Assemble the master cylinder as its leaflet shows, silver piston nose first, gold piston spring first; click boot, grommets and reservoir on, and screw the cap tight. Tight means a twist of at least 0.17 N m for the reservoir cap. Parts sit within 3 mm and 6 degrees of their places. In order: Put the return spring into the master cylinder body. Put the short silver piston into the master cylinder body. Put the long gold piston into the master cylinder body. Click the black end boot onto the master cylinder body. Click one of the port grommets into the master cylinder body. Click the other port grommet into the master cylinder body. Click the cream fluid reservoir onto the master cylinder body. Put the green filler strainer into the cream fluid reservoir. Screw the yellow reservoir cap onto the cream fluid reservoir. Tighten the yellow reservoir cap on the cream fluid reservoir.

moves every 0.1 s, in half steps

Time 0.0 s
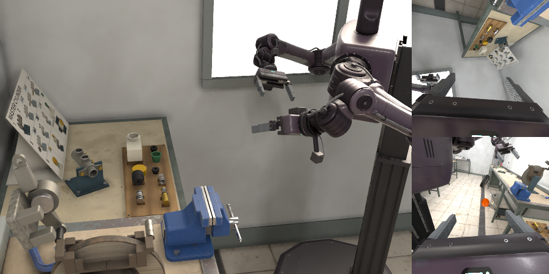C530 R566709681517525405406476477110e620712775 L543679564440549564420471447110e648673553

R504498502 L504498502
R504496502 L504494502
R502486501e498486499 L504486502e498486499
R502472501e498472499 L502472501e500472500
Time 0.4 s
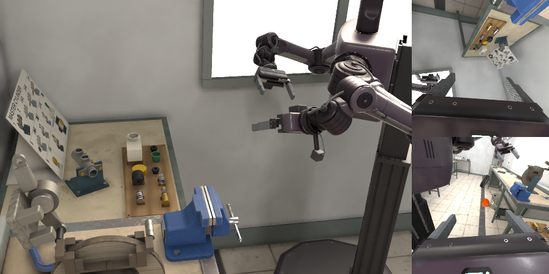C530 R565707681517525405406476477110e620710775 L543676564440549564420471447110e647672553

R502462501e498462499 L502462501e498462499
R504454502e498458499 L504452502e498458499
R504446502e497456501 L504446502e498454499
R504452500e497458501 L504452502e498458499
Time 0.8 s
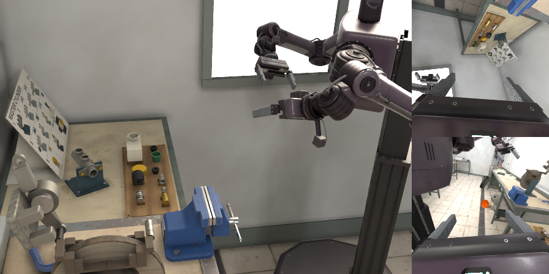C530 R566696681517525405406476477110e620701775 L543666564440549564420471447110e647663553

R502458501e498460499 L504458502e498460499
R502460501e498460499 L504458502e498460499
R504460502e500460500 L504458502e498460499
R504460502e500460500 L504458502e498460499
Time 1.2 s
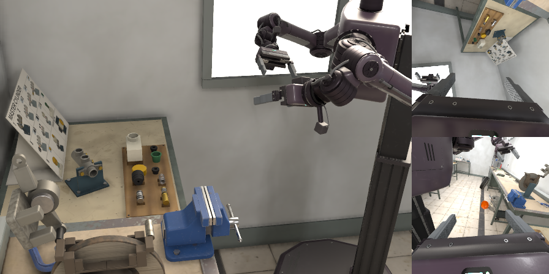C530 R566687681517525405406476477110e620692775 L543657564440549564420471447110e647654553

R504460502e500460500 L504460502e500460500
R504460502e498460499 L504460502e500460500
R504460502e498460499 L502460501e498460499
R502460501e498460499 L502460501e498460499
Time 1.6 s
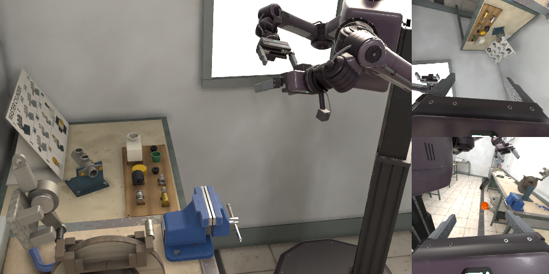C530 R566678681517525405406476477110e620683775 L543648564440549564420471447110e647645553

R502460501e498460499 L504458502e498460499
R504460502e500460500 L504458502e500460500
R504466502e503462499 L504466502e502464501
R504478502e503470499 L504478502e502474501
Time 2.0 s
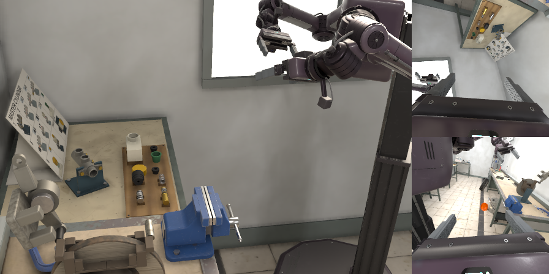C530 R566670681517525405406476477110e620675775 L543640564440549564420471447110e647636553

hold
hold
hold
hold
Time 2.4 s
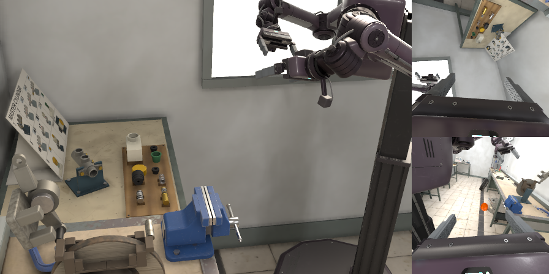C530 R566670681517525405406476477110e620673775 L543640564440549564420471447110e647635553

hold
B501500501
B505503504
L504498502 B512509510
B520515517
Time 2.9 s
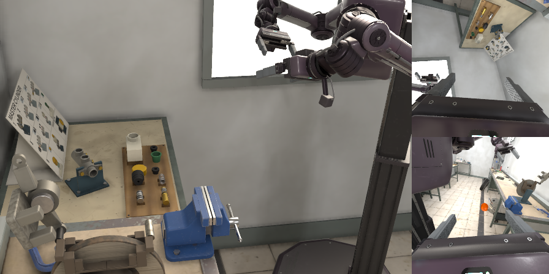C530 R564670680518525405406476476110e616673774 L543639562439549563421471446110e646634552

B528520523
B535525529
B541529534
B545533539
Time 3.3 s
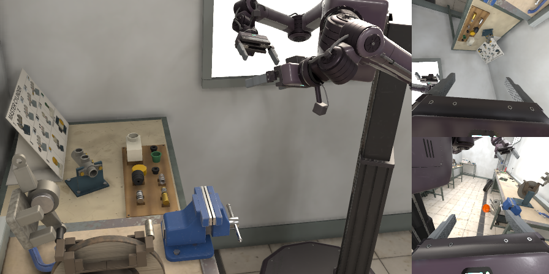C530 R544670667526525407408476468110e589673766 L534640549434549557426471440110e638634548

B549536542
B551538544
B553539545
B554540546
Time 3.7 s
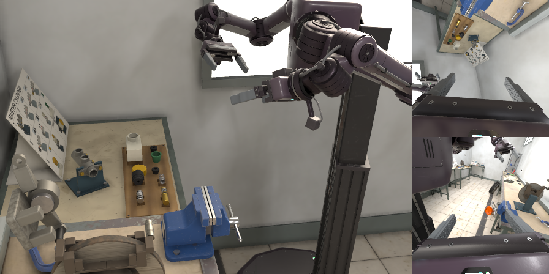C530 R517670645539525411414476456110e548673749 L523640526427549548435471430110e627634540

B553539545
B551537544
B547535541
B543532537
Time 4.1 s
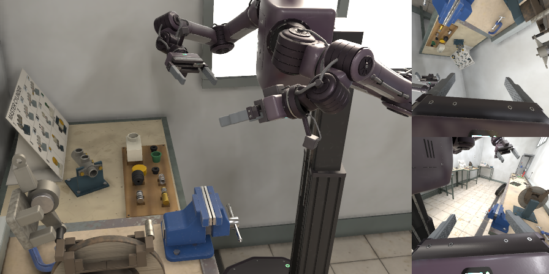C530 R493670619550525417420476444110e511673726 L515640502421549538445471422110e617634530

B538528532
B533523528
B526518522
B518513515
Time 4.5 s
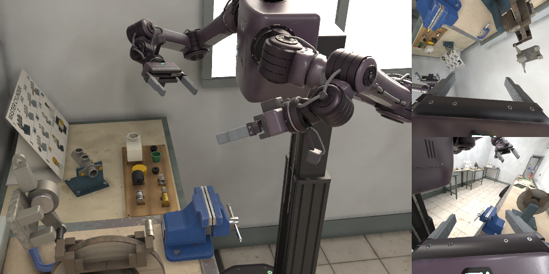C530 R480670601558525422426476437110e488673710 L513640486418549531452471417110e611635523

B510507509
hold
hold
hold
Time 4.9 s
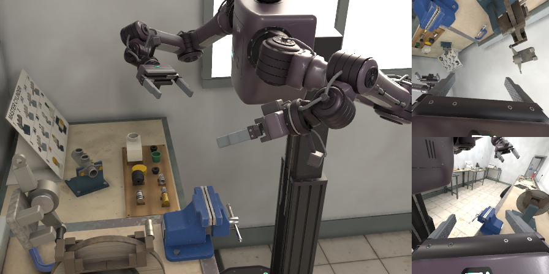C530 R479670598559525423427476436110e485673707 L513640484418549529453471417110e611635522

hold
hold
hold
hold
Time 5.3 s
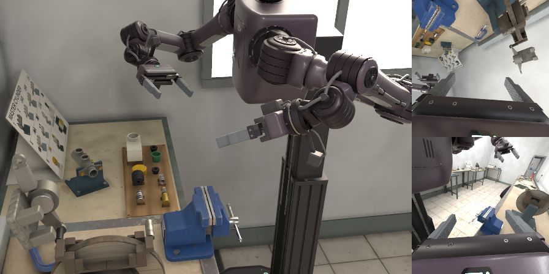C530 R478670598559525423427476436110e484673706 L513640483418549529453471416110e610634522

hold
hold
hold
R499508511504508497460e510494520 L486502502505498494460e496486489
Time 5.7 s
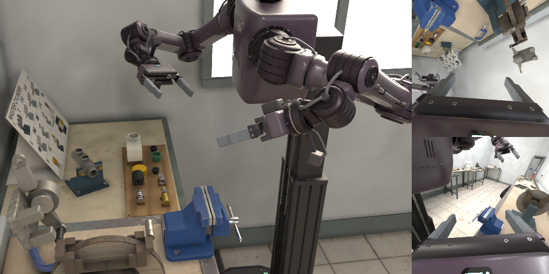C530 R479670598559525423427476436110e484673706 L513640484418549529453471417110e610634522

R495520520507516495460e527488542 L467508500511494486460e490474480
R492530531511524492460e546498547 L453514500517490479460e480474464
R490534540512530488500e560506547 L446514501520488476500e471468455
R489536541512532488460 L442516501520488476500e467464453
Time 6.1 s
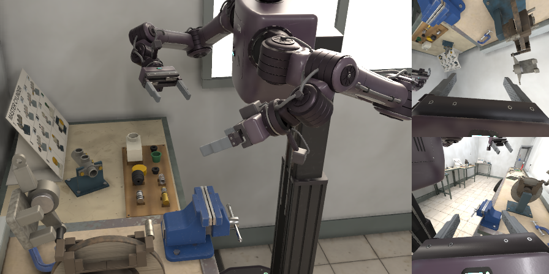C530 R477676604546528416415486449086e494672716 L503643483424557531456489411097e606628514

R490538540514532489460 L441518503521488475460
R490540540514532489474 L442520505521486475460
R489540541512532488500 L441522507519484474471e455468456
R488538543512530488500 L438524513517484473500
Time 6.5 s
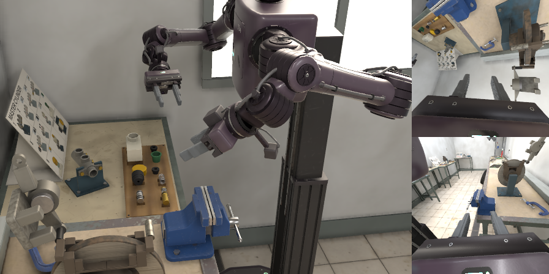C530 R474685612527534410404498470045e508669727 L489648483433566534465512407040e596621503

R490538544514530489500 L439526517517482475500
R488540543514532489500 L441528521517482475500
R490540544514532489500 L444530524515482474500e439490462
R490540544514532489500 L442534528515480474500e437488465
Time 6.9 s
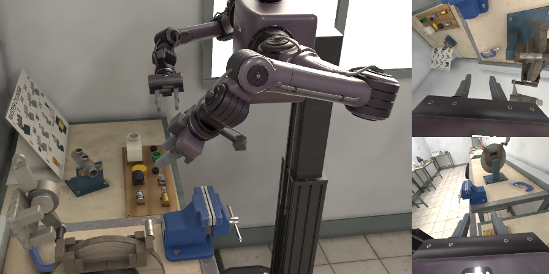C530 R471694622509543410401509494045e520662735 L475654487443574535482530406040e583618494

R490540544514532489500 L445536531515480474500
R490540544514532489500e541474515 L447540537514480476500
R489540546514532489500e542482509 L447542541512478475500
R490540544512532488500 L450544545510476474500
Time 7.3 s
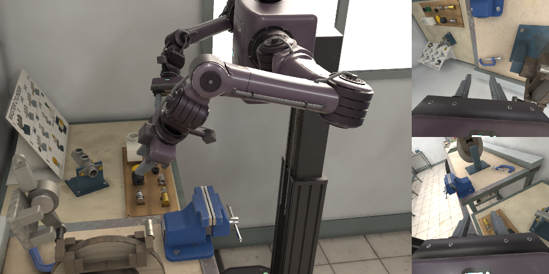C530 R468703631491552415404517520045e530655739 L462664495453581535505542409040e567620487

R492540545512532488500 L454546549510476474500
R493540548514532489500 L459552553512476475500
R491540547514532489500 L459556558511476477500
R491540547515532487500 L463560564509476478500
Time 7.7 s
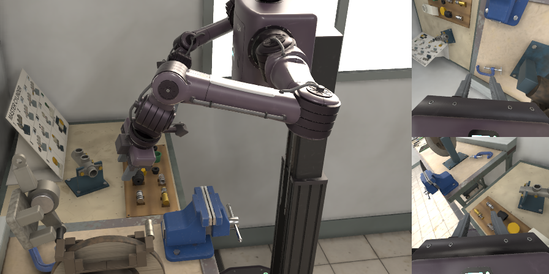C530 R465713641477562425414522545045e539654739 L452676506463586535530547417040e551624484

R493540548515532487500 L466566570507474477500
R493540548514532489500 L471568575507474477500
R493540548514532489500 L476568577507474477500
R493540548514532489500 L481566577506474478500
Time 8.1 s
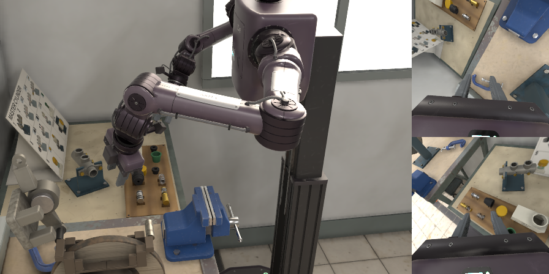C530 R463722651466572440430523567045e545655738 L444691522473590534554544428040e536631484

R493540548514532489500 L486566580505474480500e438528514
R495540547515532487500 L491564582504474482500
R497540547515532487500 L495560584504474482500
R494538548514530489500 L500560587504474482500
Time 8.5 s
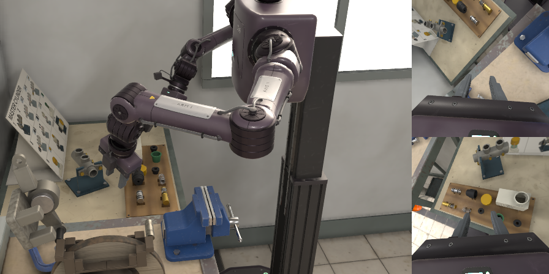C530 R461731662461582458451520585045e546657737 L442706540480592533573536442040e523638488

R494538548514530489500 L504560588503474484500
R494538548516532490500 L508556590503474484500
R497538547514532489500 L512552590505474485500
R497538547514532489500 L518550591504476487500
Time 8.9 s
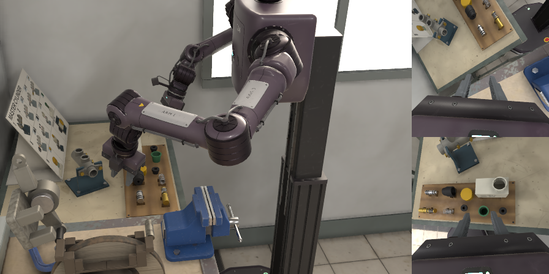C530 R459740672460589477474513596045e545660736 L442719560485594532587528460040e512647495

R497538547515532487500 L525548592504476487500
R498536546514530489500e489536481 L526544593504474487500
R500534542513528491500e493536479 L526546593502474486500
R501526534511524492500e488528483 L530548590502476487500
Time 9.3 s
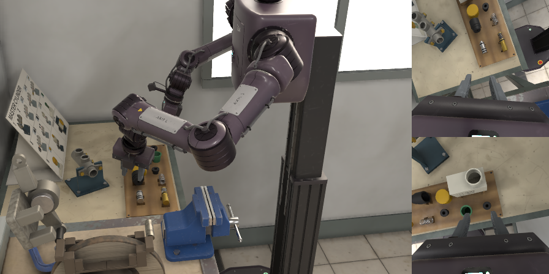C530 R458749683465593496498504600045e544666732 L447730581490594532596518478040e503657504

R500516522507516495500 L531548588503478488500
R501508512504508497500 L536550586505478489500
L540550583504478491500
L541552582504478491500
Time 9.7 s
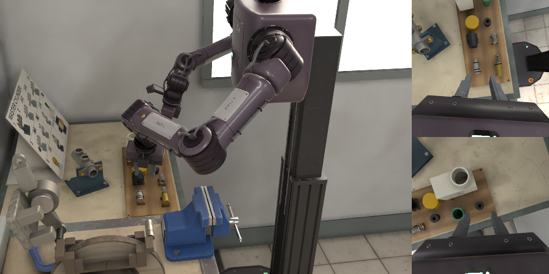C530 R458751686467594501506501600045e542668731 L454741601492594533599510496040e499667515

L541552582504478491500
L540550579504478491500
L536546573504480491500
L530538559503484495500
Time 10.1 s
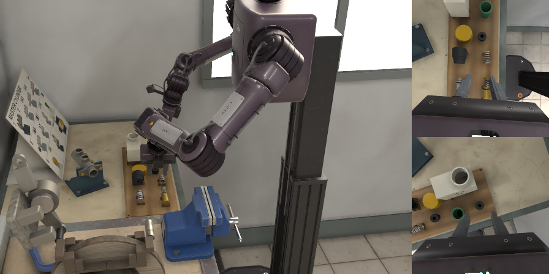C530 R458751686467594501506501600045e542668731 L462753619494594535599502513040e499677527

L523526540502490496500
L511512519
hold
hold
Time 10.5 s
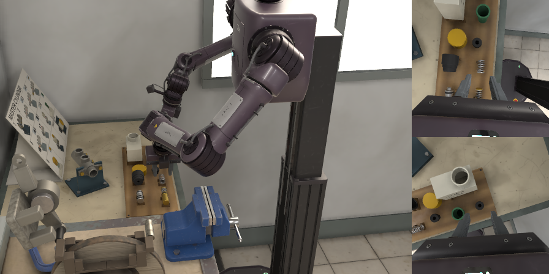C530 R458751686467594501506501600045e542669731 L465757625494593535599500517040e500680532

L504498497
hold
hold
L504498497
R504498497
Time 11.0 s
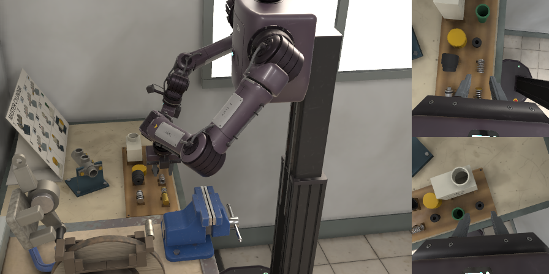C530 R458751686467594501506501600045e542669731 L465757624494593535599500517040e500680532

hold
hold
R503498499
hold
L502508501500498500500
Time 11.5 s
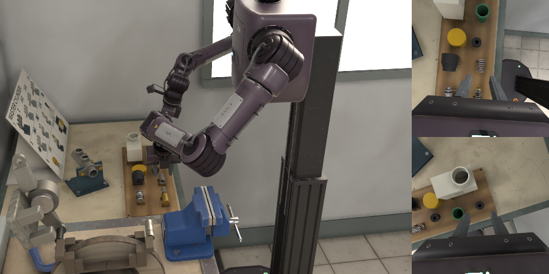C530 R458751686467594501506501600045e543668731 L465757624494593535599500517040e500680531

L502524505
L500536509
L499538511
L499536511
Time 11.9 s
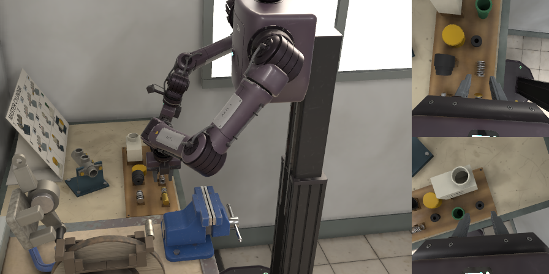C530 R458751686467594501506501600045e543668731 L465765627494593535598500518040e500682535

L499530511
L501520507
L502508501
hold
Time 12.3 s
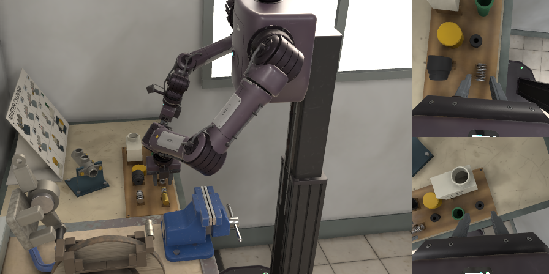C530 R458751686467594501506501600045e543668731 L465769628494593535598500518040e500683538

hold
L503498499500500500460
hold
R503498499
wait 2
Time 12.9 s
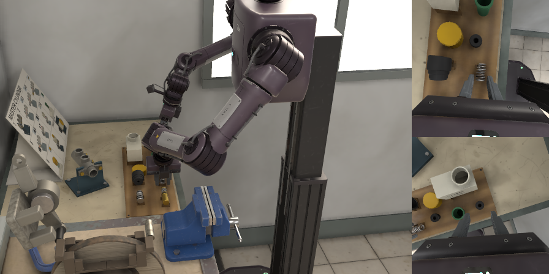C530 R458751686467594501506501600045e543668731 L465769628494594535598500518021e500683538

hold
hold
hold
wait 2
L501474498500498500500
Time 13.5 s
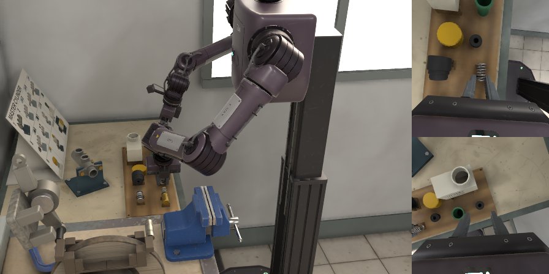C530 R458751686467594501506501600045e543668731 L465768628494594535598500518019e500683538

L497450496500494500500
L480442486500486500500
L457446475500480500500
L432464465500480500500
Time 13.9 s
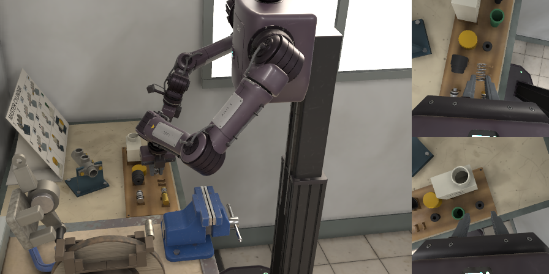C530 R458751686467594501506501600045e543668731 L458756625489593534596500529019e499681534

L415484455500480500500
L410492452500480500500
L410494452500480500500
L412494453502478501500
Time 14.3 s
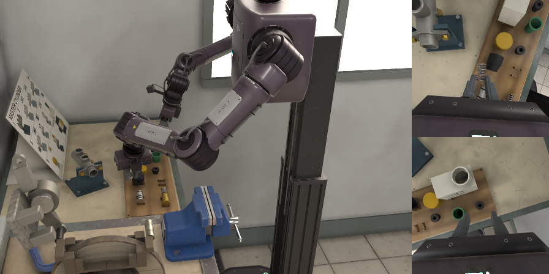C530 R458751686467594501506501600045e543668731 L437755614485594532590499544019e495677534

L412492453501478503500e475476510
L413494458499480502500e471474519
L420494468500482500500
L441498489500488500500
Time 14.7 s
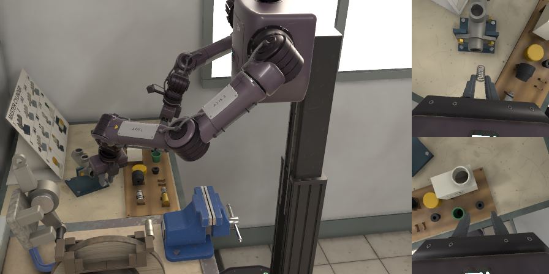C530 R458751686467594501506501600045e543668731 L418754606480593530583499556019e490672538

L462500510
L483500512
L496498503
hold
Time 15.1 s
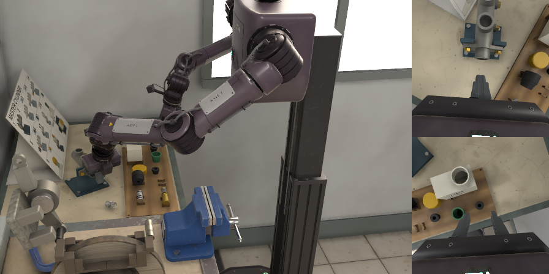C530 R458751686467594501506501600045e543668731 L414754608480593529582500557000e487671543

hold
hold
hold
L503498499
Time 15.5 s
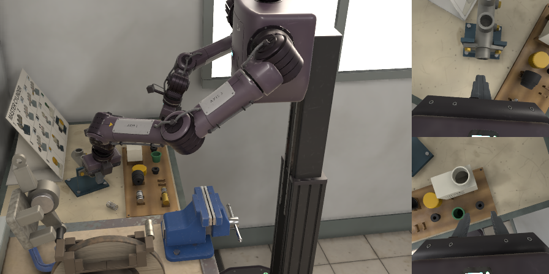C530 R458751686467594501506501600045e543668731 L414754608480593529582500557000e487671543

hold
hold
L517502484500492500539
L534506470502484501500
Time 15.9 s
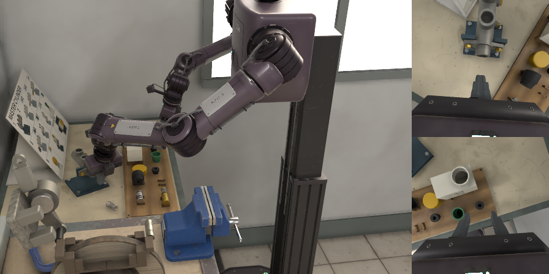C530 R458751686467594501506501600045e543668731 L417755606479593528580500561000e488671542

L550510455501476503500
L561514447501472503500
L562516445502470501500
L554516453502472501500
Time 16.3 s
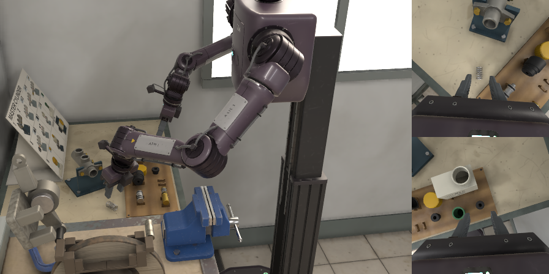C530 R458751686467594501506501600045e543668731 L429758595472593524565500576039e501677527

L531524473502482501500
L511528490502492501500
L502518496
hold
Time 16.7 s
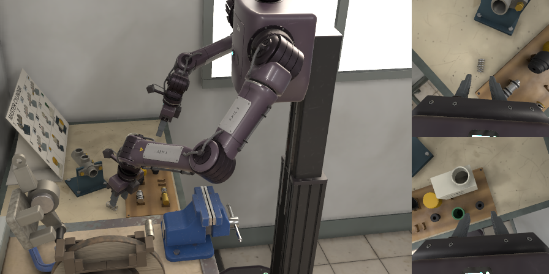C530 R458751686467594501506501600045e543668731 L432763593470593523560500580039e506680524

hold
hold
L497512501500502500500
L493528505500504500500
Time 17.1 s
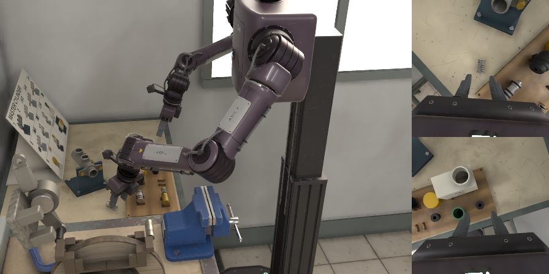C530 R458751686467594501506501600045e543668731 L431765593470593523561500579039e505680525

L491534509
L492532507499502502500
L493528505
L496522505
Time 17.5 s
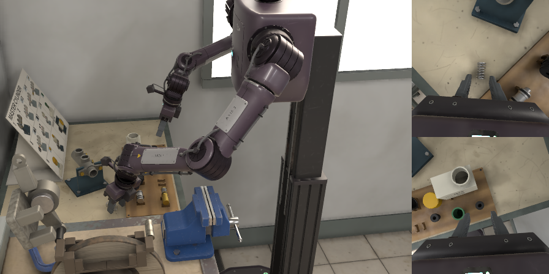C530 R458751686467594501506501600045e543668731 L429772595470593523562501578039e503681530

L499510502
L501502498
hold
L503498499500500500461
hold
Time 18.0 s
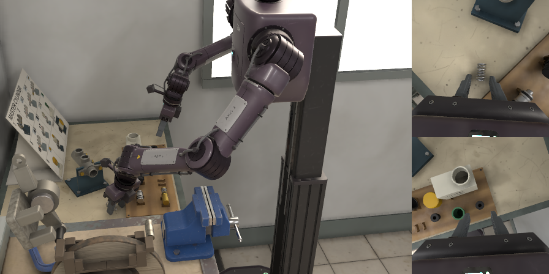C530 R458751686467594501506501600045e543668731 L428773595470593523562501578039e503682531

hold
hold
hold
hold
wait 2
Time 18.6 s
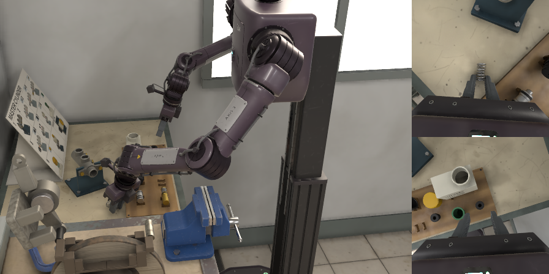C530 R458751686467594501506501600045e543668731 L428773595470593523562501578020e503682531

L503476499500504500500
L499450502500510500500
L483438512500520500500e470474499
L466436528500530500500e450466520
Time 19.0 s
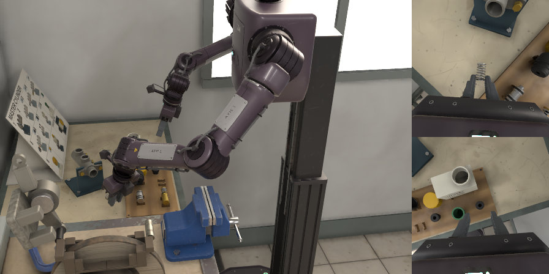C530 R458751686467594501506501600045e543668731 L427764597472593525568501573020e501679529

L454442540501532498500
L450454545499530497500
L459472540500518500500
L474488532
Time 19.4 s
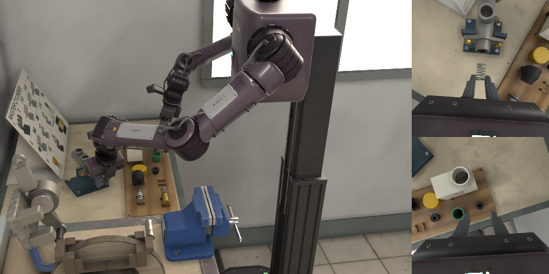C530 R458751686467595501506501600045e543668731 L416755606479593530582500557020e489672539

L490496517
hold
L502498496
L502498496500500500500
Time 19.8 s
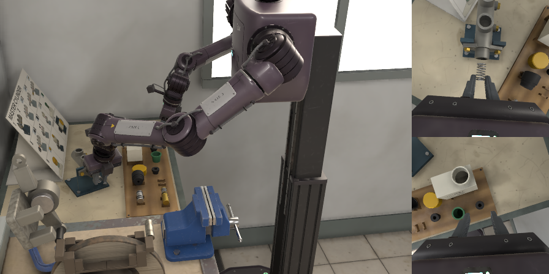C530 R458751686467594501506501600045e543668731 L415754608478593531582500557020e488671542

L500498500
L497498507
L491498514
L490498517
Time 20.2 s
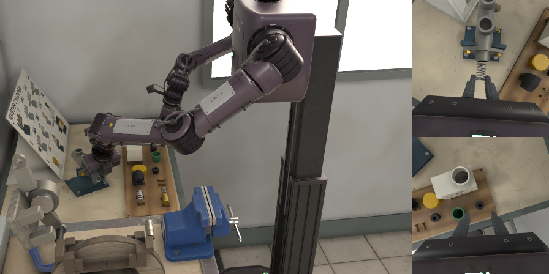C530 R458751686467594501506501600045e543668731 L413754610479593531582500557020e487671545

L488498516
L489498519
L489498519500500500520
L495498511
